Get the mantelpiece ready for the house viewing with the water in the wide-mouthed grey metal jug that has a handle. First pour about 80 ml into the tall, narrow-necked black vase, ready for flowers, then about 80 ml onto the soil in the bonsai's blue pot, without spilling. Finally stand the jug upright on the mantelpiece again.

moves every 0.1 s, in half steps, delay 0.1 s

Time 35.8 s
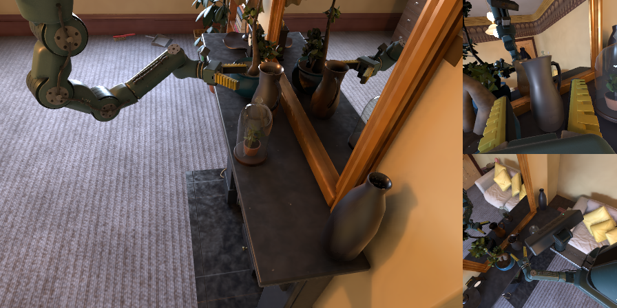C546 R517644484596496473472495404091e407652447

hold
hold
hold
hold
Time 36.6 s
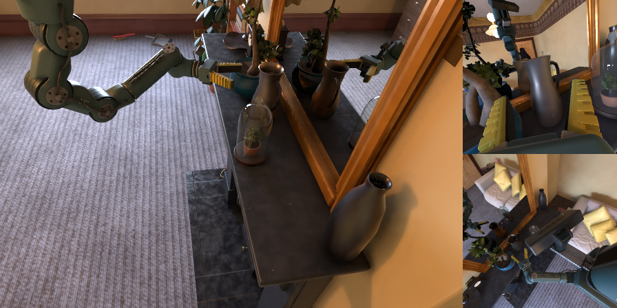C546 R514644485596496472472495404091e405652446

hold
hold
hold
hold
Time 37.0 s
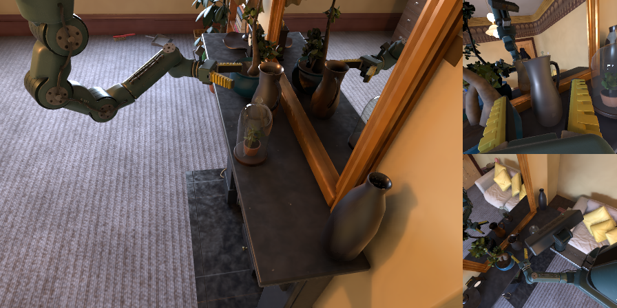C546 R514644485596496472472495404091e405652446

hold
hold
hold
hold
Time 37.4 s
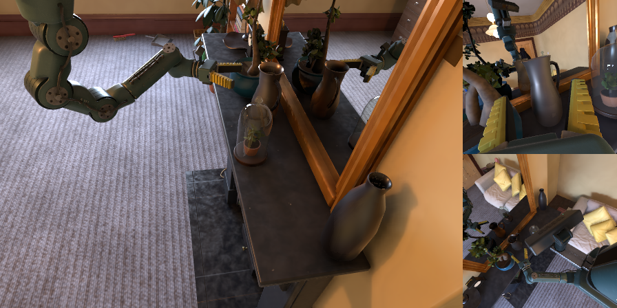C546 R514644485596496472472495404091e405652446

hold
hold
hold
hold
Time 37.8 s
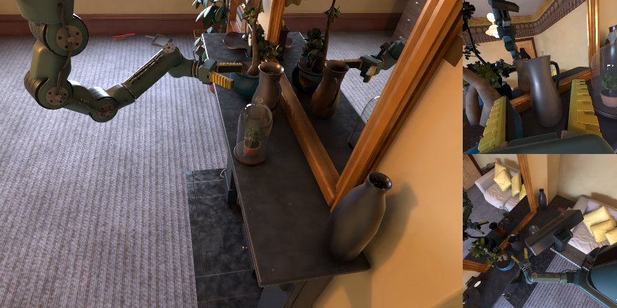C546 R514644485596496472472495404091e405652446

done
